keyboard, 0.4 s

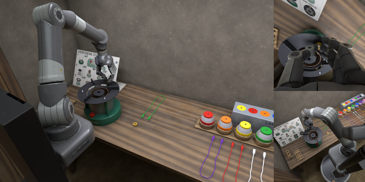R -253 733 1192, 2 100 0, 100 -2 -9, 6, tips 0 -16 176, 30 14 178, 0 13 178, -30 14 178. Base. Camera 1764, -5 58 81, 100 8 0

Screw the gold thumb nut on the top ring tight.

> e47 z10 middle 0 2 0
